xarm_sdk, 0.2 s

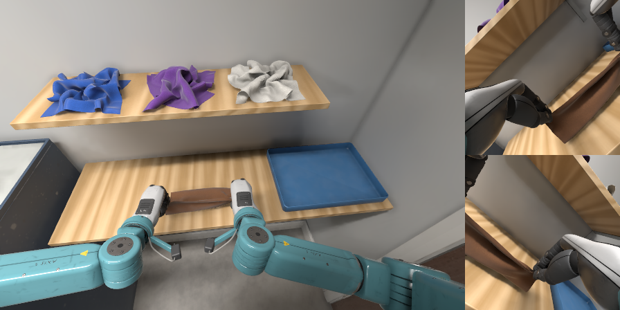R 440 -62 89, 48 -4 -88, 87 -7 48, 0, tips 14 39 125, 21 48 125, 5 48 125. L 446 144 89, 48 -4 -87, -87 7 -48, 0, tips 17 -41 125, 21 -49 125, 7 -43 124. Base. Camera 124 -9 612, 67 -8 -74, -12 -99 0
right.set_servo_cartesian([440.1, -61.6, 88.6, 151.3, 0.2, 85.6])
right.set_gripper_position(0)
right.move_thumb(13.9, 38.7, 124.9)
right.move_index(21.3, 48.1, 124.9)
right.move_middle(4.8, 48.4, 125.2)
left.set_servo_cartesian([445.7, 143.6, 88.9, -151.0, 0.0, -94.3])
left.set_gripper_position(0)
left.move_thumb(16.9, -40.6, 125.1)
left.move_index(21.4, -49.3, 125.4)
left.move_middle(6.6, -43.5, 123.8)
base.move(0.0, 0.0, 0.0)

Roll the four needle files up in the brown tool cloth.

right.set_servo_cartesian([427.7, -61.1, 79.0, 148.8, 0.3, 85.6])
right.move_thumb(18.7, 68.1, 111.7)
right.move_index(18.1, 29.4, 115.4)
right.move_middle(5.0, 40.7, 120.3)
left.set_servo_cartesian([433.4, 144.0, 79.3, -148.0, -0.2, -94.3])
left.move_thumb(18.8, -69.3, 111.7)
left.move_index(18.4, -29.6, 115.4)
left.move_middle(4.7, -37.8, 119.9)
base.move(-0.2, -0.2, 0.0)
